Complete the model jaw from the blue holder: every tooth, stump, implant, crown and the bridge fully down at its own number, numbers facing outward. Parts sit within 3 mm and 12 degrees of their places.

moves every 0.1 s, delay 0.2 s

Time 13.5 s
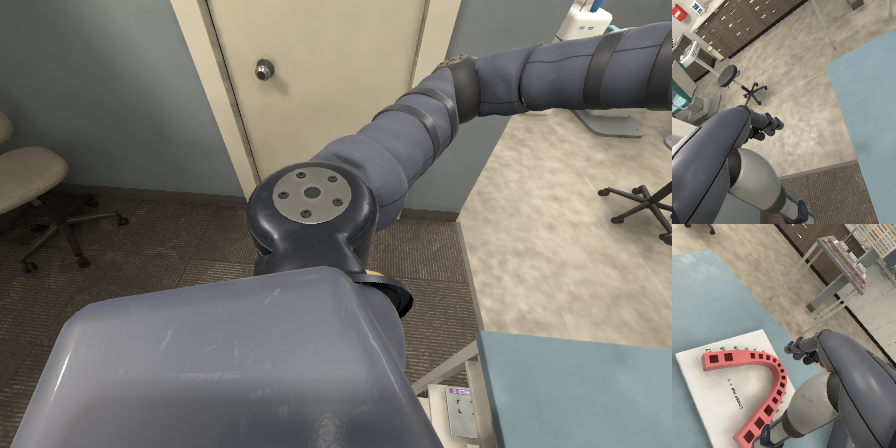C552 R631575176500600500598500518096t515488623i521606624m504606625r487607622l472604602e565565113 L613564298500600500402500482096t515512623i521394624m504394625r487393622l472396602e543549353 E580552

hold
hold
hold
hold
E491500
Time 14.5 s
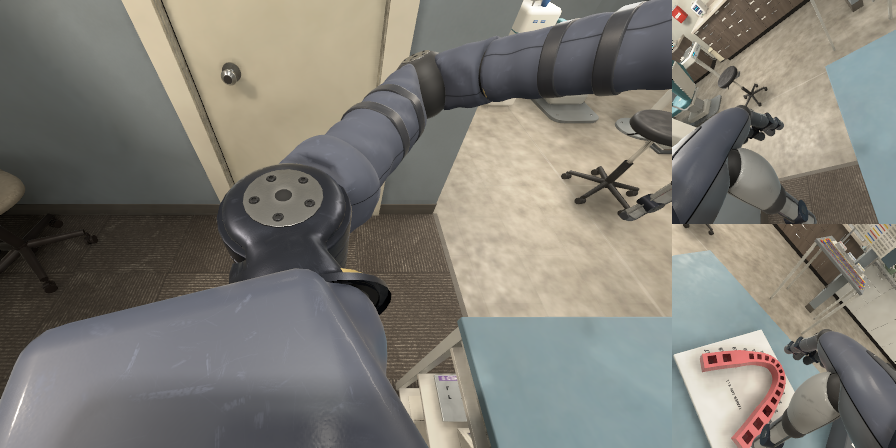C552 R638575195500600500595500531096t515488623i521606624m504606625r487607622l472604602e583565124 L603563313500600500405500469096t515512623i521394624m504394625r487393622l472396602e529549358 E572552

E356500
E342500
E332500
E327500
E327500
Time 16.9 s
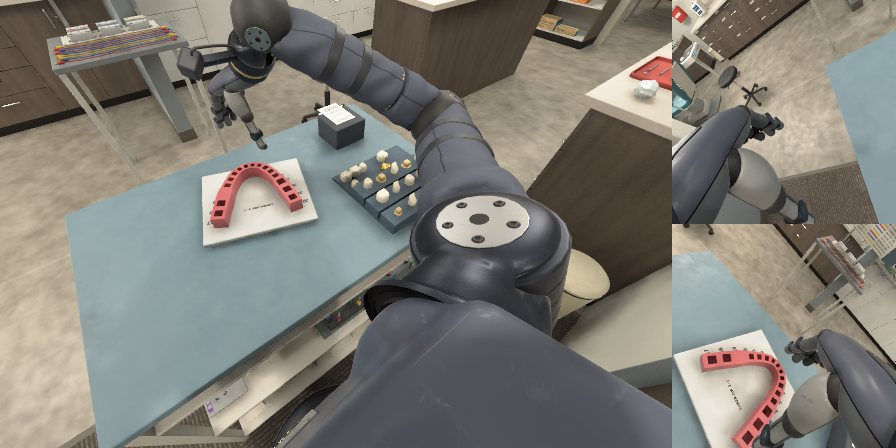C552 R455575365500600500421500562096t515488623i520606624m504595625r487600622l472603603e545565359 L376563271500600500579500438096t515512623i521394624m504394625r487393622l472396602e380549184 E448552

Ri498500500m502481468r502475456l504461454
Rl502488462
Rm500499494
Rm500500495r500501495l501501494
Rl500500498
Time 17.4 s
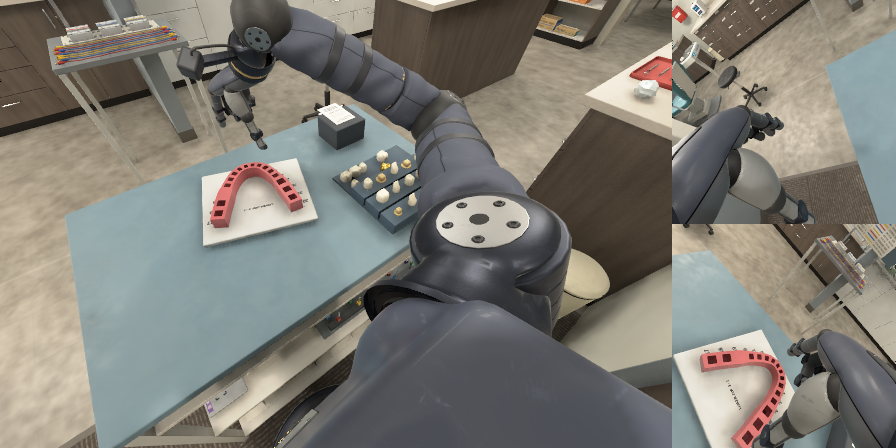C552 R455575365500600500421500562071t515488623i516605624m506543579r490539571l478539563e545565359 L376563271500600500579500438096t515512623i521394624m504394625r487393622l472396602e380549184 E448552

R499501498499500500500
R497502495497499501500
R496504493494499502500
R494505490492499502500e501499500
R493506487490499503500e501498500
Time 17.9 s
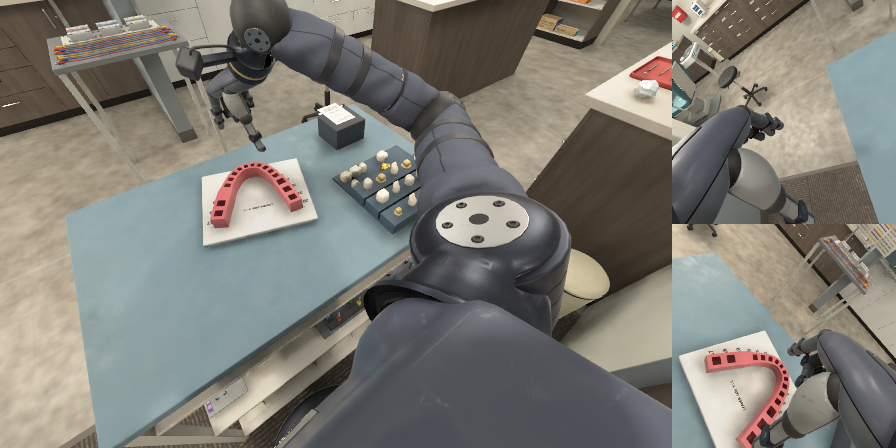C552 R454575364499600497421501561072t515488623i516605624m506544574r490540566l478539560e544565359 L376563271500600500579500438096t515512623i521394624m504394625r487393622l472396602e380549184 E448552

R491507484488499504500e502500500
R490508481485499504500e501501500
R490507478482500504500e500503499
R489506476480501504500e501503499
R488504474478501505500e502500500
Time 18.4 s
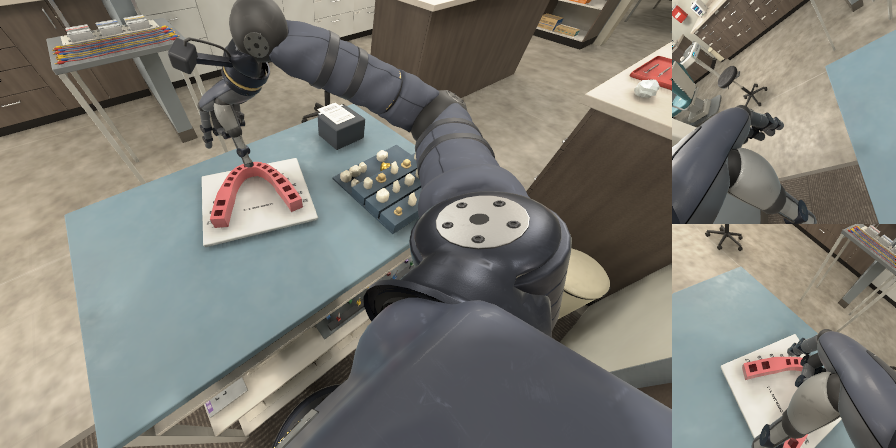C552 R449579354493596473420511558072t515488623i516605624m506544574r490540566l478539560e545565359 L376563271500600500579500438096t515512623i521394624m504394625r487393622l472396602e380549184 E448552

R488502473475502505500e502501500
R488498473472504505500e501503499
R487495474469505504500e501503499
R487492476467507503500e501503499
R486488479465509503500e502503499
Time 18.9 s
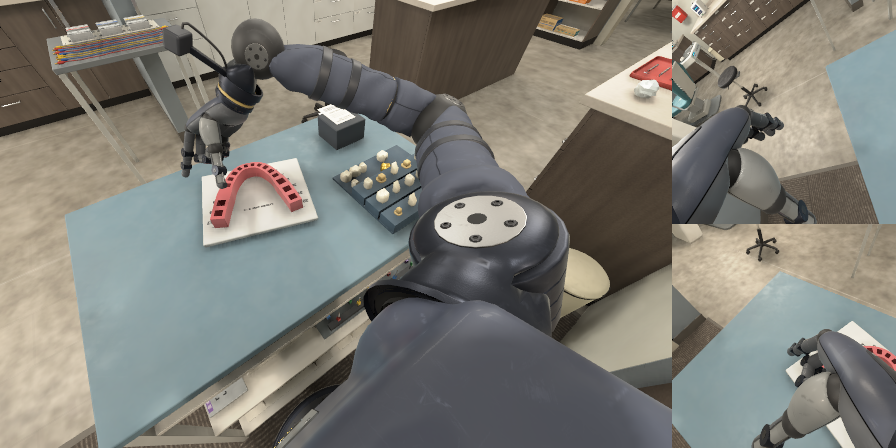C552 R442579338483572433420531552072t515488623i516605624m506544574r490540566l478539560e545566358 L376563271500600500579500438096t515512623i521394624m504394625r487393622l472396602e380549184 E448552

R485484484463510502500e502503499
R484482491461512500500e502504499
R483481499459514499500e502503499
R482481509457516498500e501503499
R482483519455517496500e501503499
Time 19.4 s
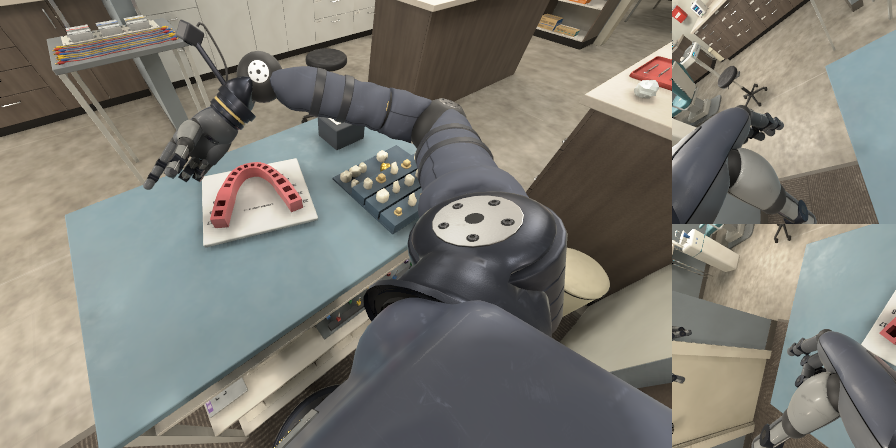C552 R432569328465512407428561534072t515488623i516605624m506544574r490540566l478539560e545568358 L376563271500600500579500438096t515512623i521394624m504394625r487393622l472396602e380549184 E448552

R482488528454519494500e501503499
R482495537453520493500e504505498
R484504546452521492500e502506498
R486513553451523490500e501503499
R489519561449526489500e502502499
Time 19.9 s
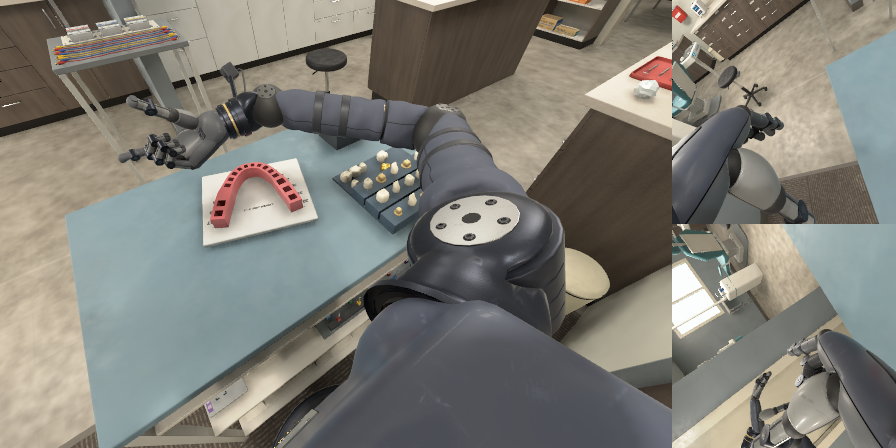C552 R421560344434447447442581492072t515488623i516605624m506544574r490540566l478539560e546570357 L376563271500600500579500438096t515512623i521394624m504394625r487393622l472396602e380549184 E448552

R493518563451529490500e501500500
R498515556456529492500
R504512550459529495500
R510514546461529497500
R515518541462529498500e499496501
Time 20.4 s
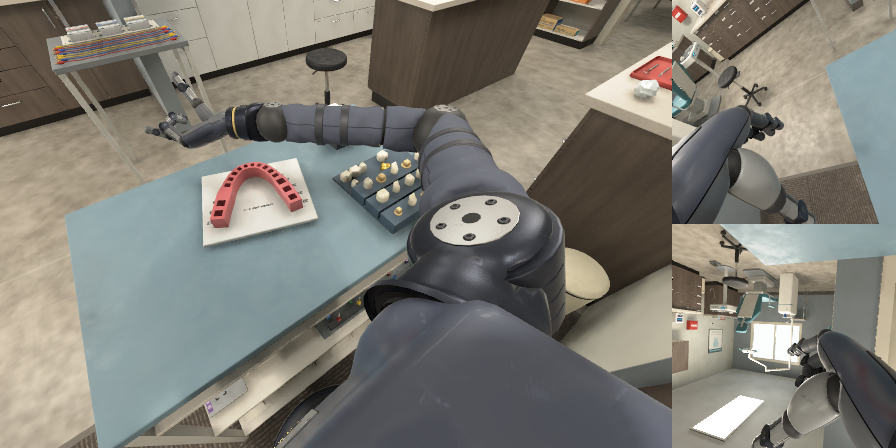C552 R416569380421453539439564453072t515488623i516605624m506544574r490540566l478539560e547570357 L376563271500600500579500438096t515512623i521394624m504394625r487393622l472396602e380549184 E448552

R521520536464530500500e498493502
R527519536469532501500e497494502
R532513541475533502500e497498501
R540508549481536502500e496498501
R554503561482541502500e495494502
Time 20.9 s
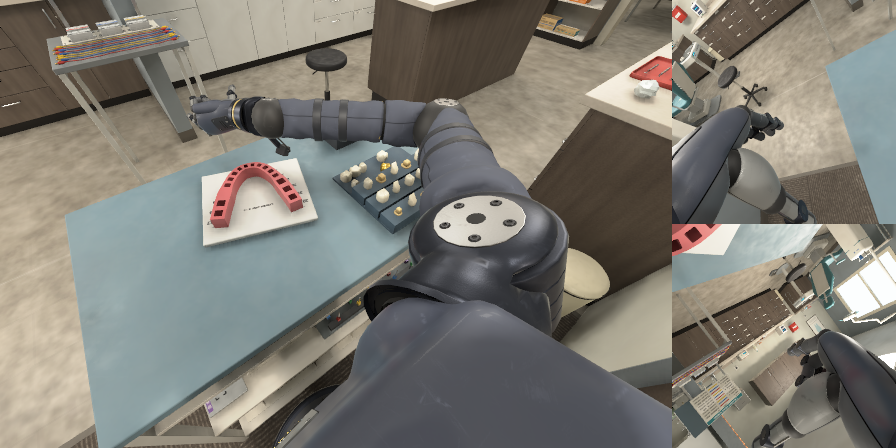C552 R429582406462500592413534464072t515488623i516606624m506544574r490540566l478539560e546568358 L376563271500600500579500438096t515512623i521394624m504394625r487393622l472396602e380549184 E448552

R569499569481545504500e495490503
R579499565481546506500e496488503
R582499550481545507500e496487503
R579499534481543508500e497488502
R573500519481541509500e496490502
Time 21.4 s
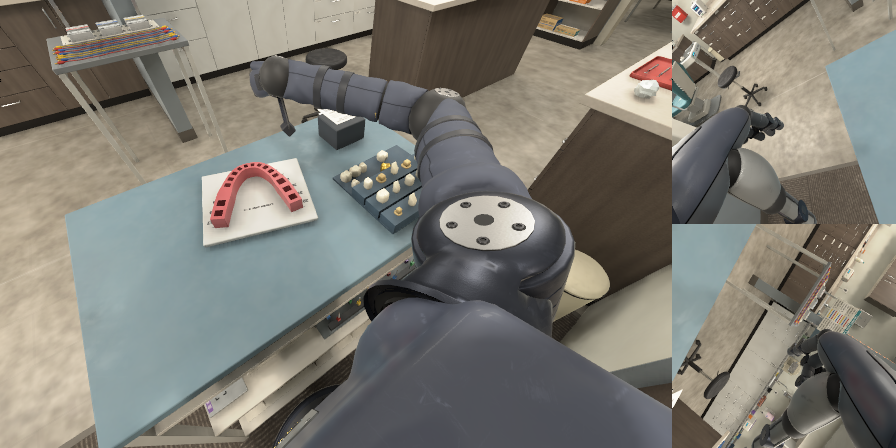C552 R468586439537536586408524530072t515488623i516606624m506544574r490540566l478539560e544564359 L376563271500600500579500438096t515512623i521394624m504394625r487393622l472396602e380549184 E448552

R566501507482538508500e496490502
R558500499483535508500e498488501
R550499493484532509500e499488501
R541499489484527509500e499490501
R533498488485523509500e498491501
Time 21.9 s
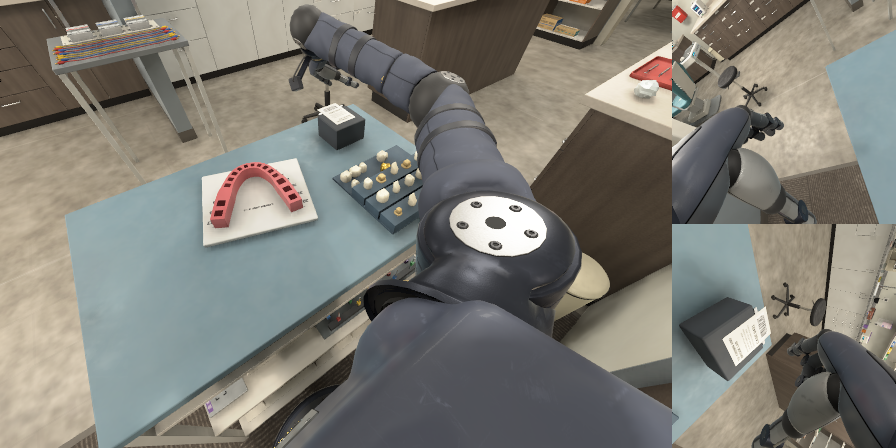C552 R506588443571566524444531577072t515488623i516606624m506544574r490540566l478539560e543558360 L376563271500600500579500438096t515512623i521394624m504394625r487393622l472396602e380549184 E448552

R526497489487519509500e499491501
R520496490489516508500e500490500
R517496490490514507500
R513497490492512507500
R510497491493510506500
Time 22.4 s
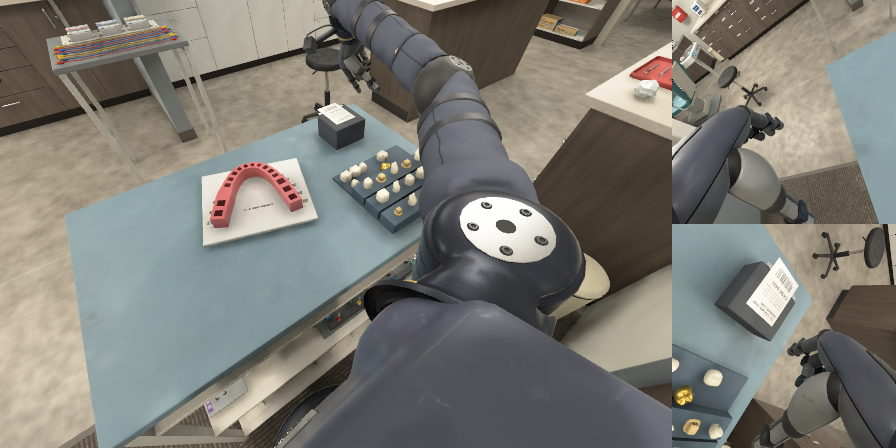C552 R522587435559578479470545584072t515488623i516606624m506544574r490540566l478539560e543552360 L376563271500600500579500438096t515512623i521394624m504394625r487393622l472396602e380549184 E448552

R508497493494508505500
R506498495495506504500
R504498496497504503500
hold
hold
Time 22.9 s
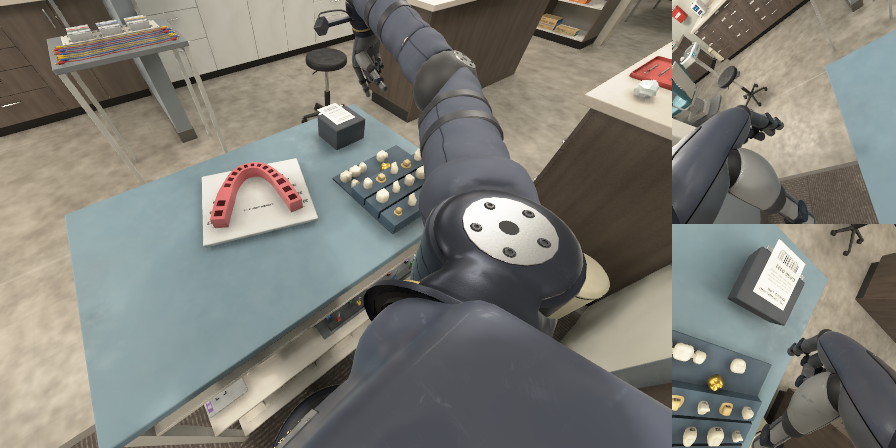C552 R526586430546580461478553582072t515488623i516606624m506544574r490540566l478539560e543550360 L376563271500600500579500438096t515512623i521394624m504394625r487393622l472396602e380549184 E448552

R501500499t500501500i500499500
R504500496t500509501i500491501 L500500498
R508500492501499501500t500511501i500489501 L501500496
R514499487503498503500t500515501i500484501 L503499493
R521499481504498505500t500513500i500486500 L504499490
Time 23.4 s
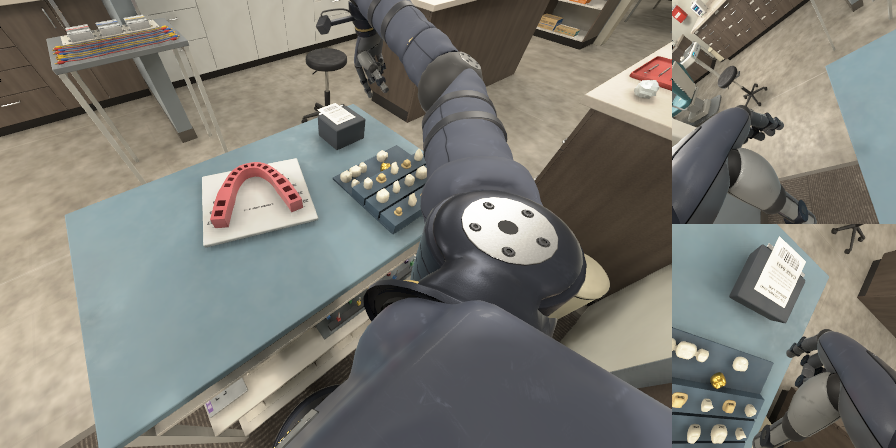C552 R527586428545580461478553582063t515493624i516600625m506544574r490540566l478539560e546551360 L376563271500600500579500438096t515512623i521394624m504394625r487393622l472396602e380549184 E448552

R527498475506497507500t500513500i500486500 L505499488
R531498470507496509500t500503500i500498500 L505499486
R535497466508496510500t500513500i500489500m500500499r500500498l501500499 L505500484
R537498464508495511500t500503500i500497500m501500500r500500499l501500500e566478448 L505500483
R537505464507494512500t500504500m500500501e558482442 L505500482
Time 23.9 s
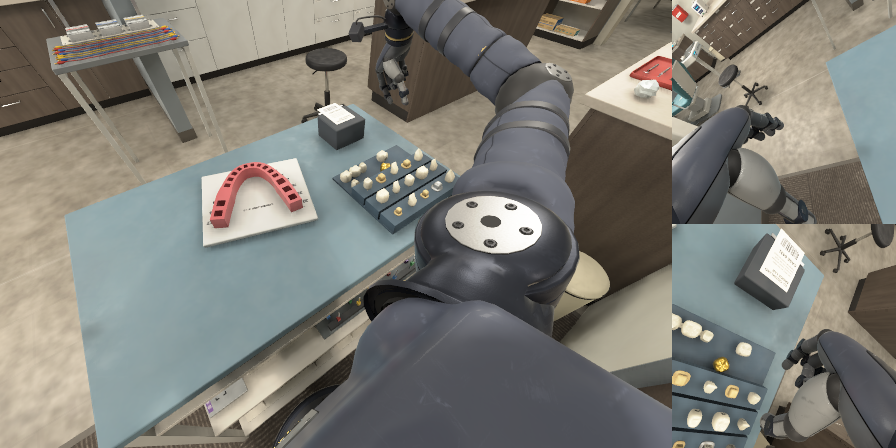C552 R540586416538589473468540586039t515509624i516583625m506544574r490540566l478539560e574551349 L378563264500600500579500438096t515512623i521394624m504394625r487393622l472396602e380550179 E448552

R535515467507494513500t500506499i500493499m501500500e548486441 L505500482
R529528473507494513500t500501500i500501500m499500500r500500501e537495446 L505500483
R522539480506493513500 L505500484
R514543487506493513500 L505500485
R509541493505494511500 L504500486
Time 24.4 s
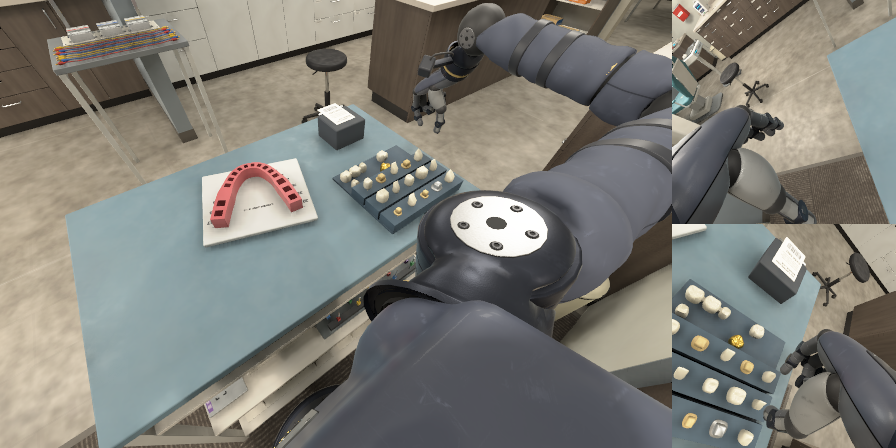C552 R558595400519598490451518585027t515517624i516575625m506544574r490540566l479539559e602542320 L381563255500600500579500438096t515512623i521394624m504394625r487393622l472396602e382550170 E448552

R506535496504495509500t500499500m501500500 L503500488
R504529498503496508500 L503500490
R502521499502497505500 L502500493
R501514499 L501500496
R500507500501500501500 L500500498
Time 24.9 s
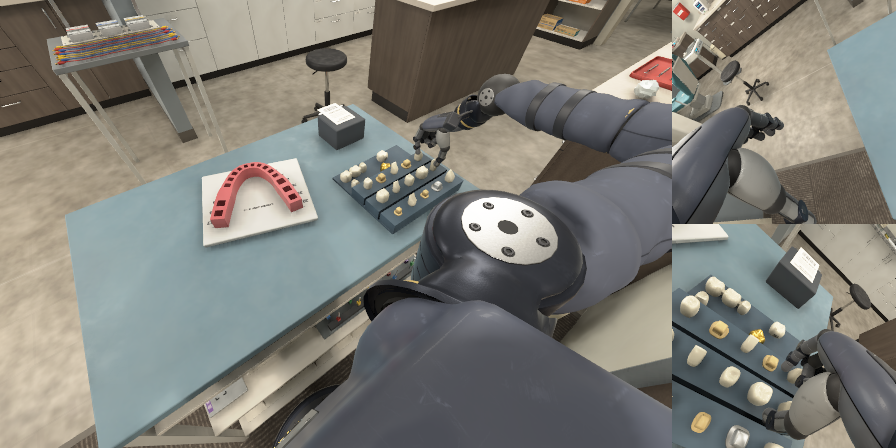C552 R561614397501600498441502580031t515515624i516579625m506544574r490540566l479539560e608548309 L383563248500600500579500438096t515512623i521394624m504394625r487393622l472396602e384550162 E448552

hold
R500499500500500500500
hold
R500501500t500504500i500496500
R500505500t500505500
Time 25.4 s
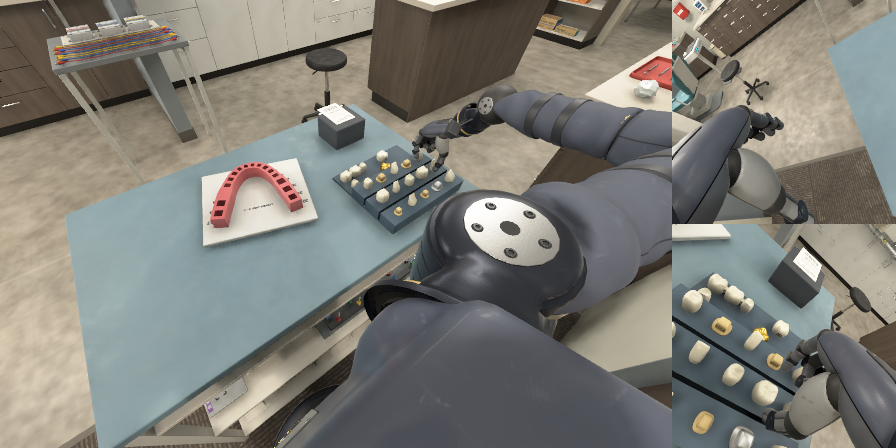C552 R561617397500600499440501580031t515515624i516579625m507544574r490540566l479539560e608549309 L383563247500600500579500438096t515512623i521394624m504394625r487393622l472396602e385550161 E448552

R500510500t500505500i500495500
R500513500t500504500i500496500
R500515500t500504500i500496500
R499514500t500504500i500496500e499506503
R499512500t500504500i500496500 Le500499499
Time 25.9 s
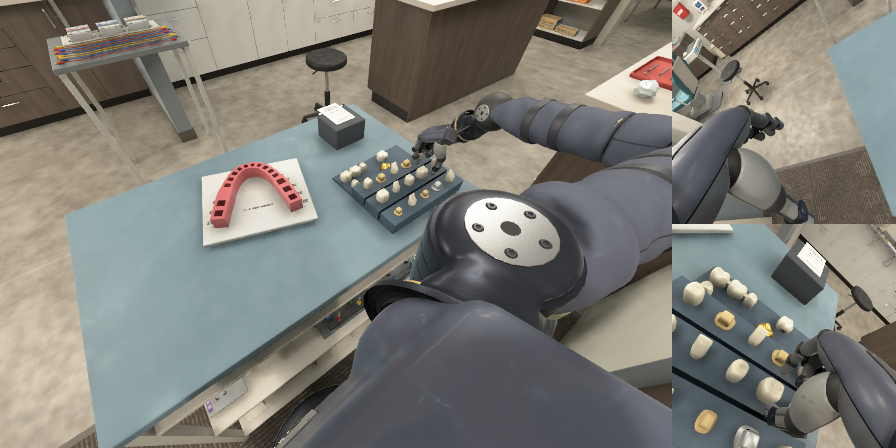C552 R561622397500600499440501580023t515520624i516573625m507544574r490540566l479539560e608550310 L383563247500600500579500438096t515512623i521394624m504394625r487393622l472396602e384550161 E448552

R500507500t500504500i500496500
Rt499504500i499496500
Rt499504500i499496500
Rt500505500i500496500
Rt500501500i500499500
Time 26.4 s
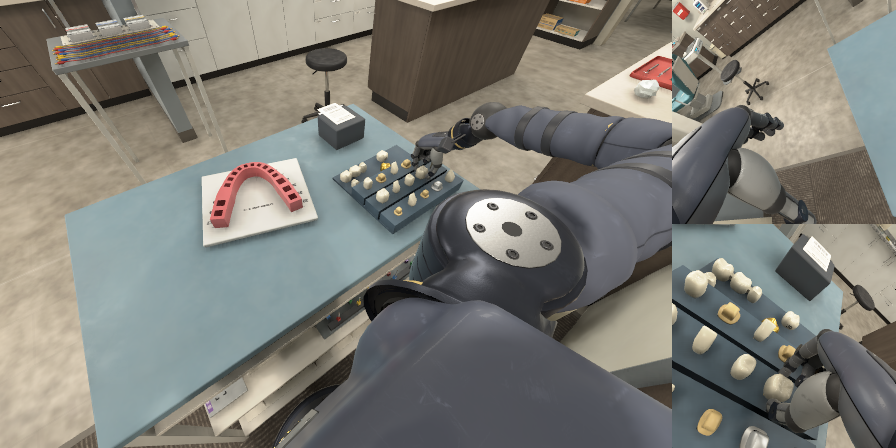C552 R561626397500600499440501580014t515526624i515567625m507543574r490540566l479539560e607551311 L383563247500600500579500438096t515512623i521394624m504394625r487393622l472396602e385550161 E448552

Rt501506498i501494498m500500499r500500499l500500499
Rt501511497i501489497m500500497r500500497l500500497
Rt501514496i502486496
R500499500m500500497r500500497
R500494500t501514496i502487496m500500497r500500497l501501497
R500489500m500500497
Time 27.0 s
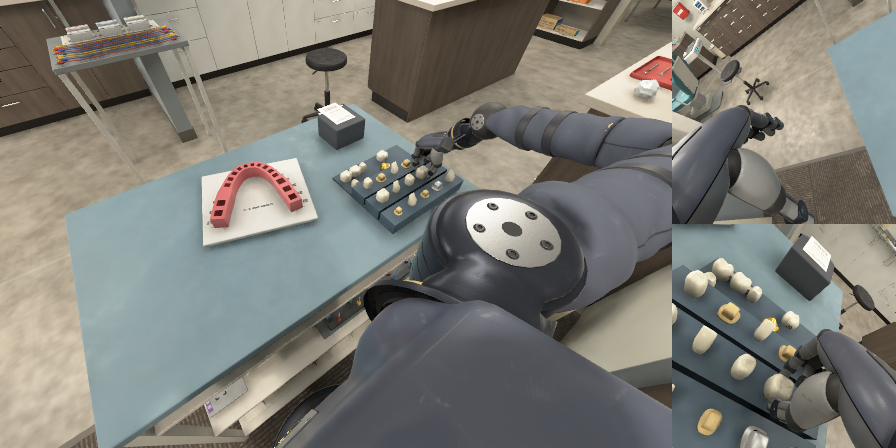C552 R561626397500600499440501580011t515528624i515565625m507544571r490540564l479539557e607551311 L383563247500600500579500438096t515512623i521394624m504394625r487393622l472396602e385550161 E448552

R500486500m500500497r500500497
R500483500m500500497r500500497l500500498
R499480500500502500500e502498495
R497478499500506500500m500500497r500501497l500500498
R492473498500512500500
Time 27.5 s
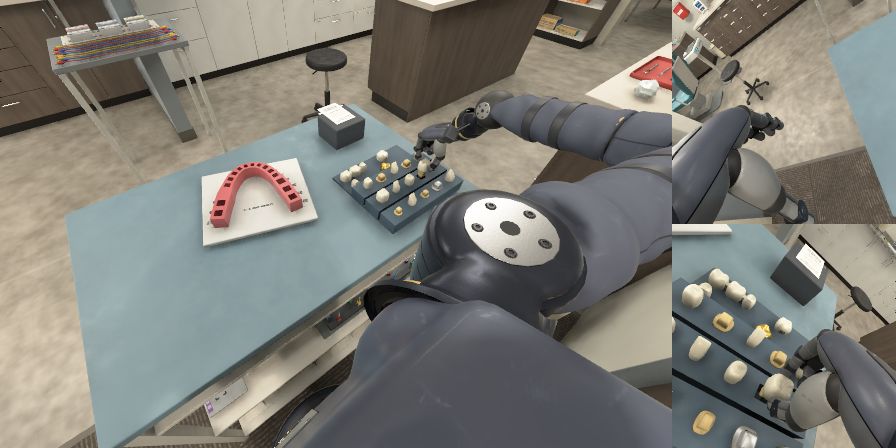C552 R561619397500600499440501580011t515528624i515565625m507544567r490540559l479540554e608549310 L383563247500600500579500438096t515512623i521394624m504394625r487393622l472396602e385550161 E448552

R485469496500516500500
R472473492499520500500m500501498r500501499l500501499e499491502
R462480490499522500500e495500512
R454489490500524500500e491501522
R450497488500526500500r499501499l500501499e484502534
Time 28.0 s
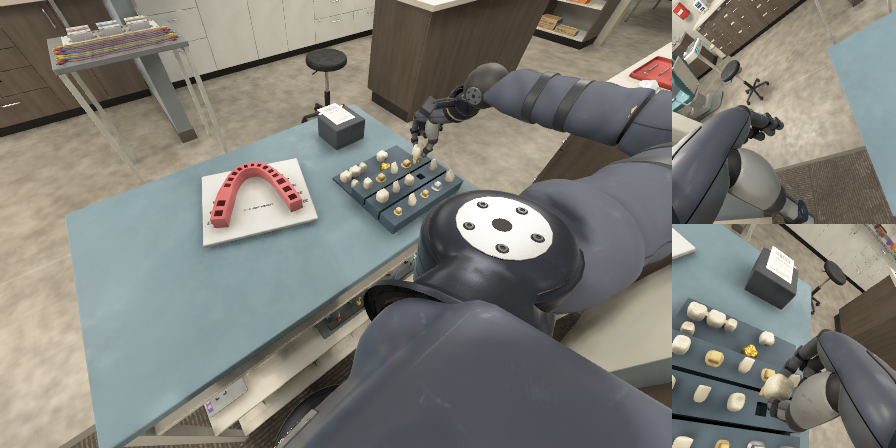C552 R551605394500600499466501594011t515528624i515565625m507544564r490541557l478541552e608544308 L383563247500600500579500438096t515512623i521394624m504394625r487393622l472396602e385550161 E448552

R448499487500526500500e476508544
R447499487500526500500
R448500487500526500500
R448500487500526499500
R447501486499526499500
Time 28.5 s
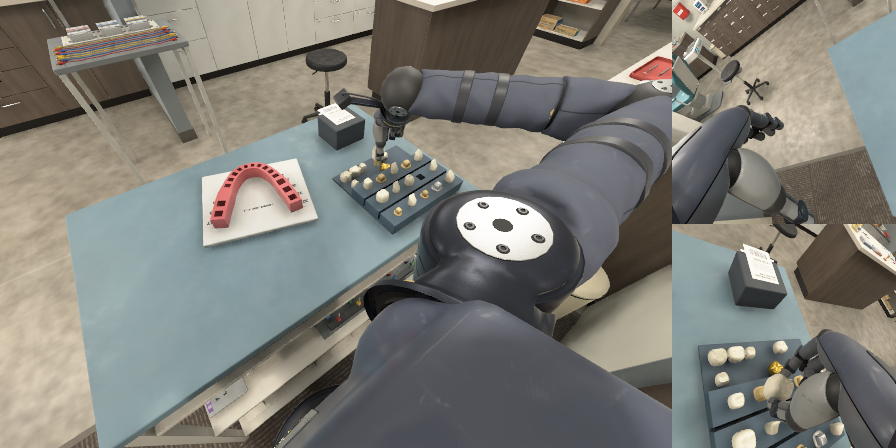C552 R524603387500600499513501599011t515528624i515565625m507545563r490542556l478542551e597547328 L383563247500600500579500438096t515512623i521394624m504394625r487393622l472396602e384550161 E448552

R447502486499527500500
R447501486500527500500
R447501486499526499500e427502531
R449502486499525499500e428485522 Le499500500
R452502487500524500500e432476513 Le499501500
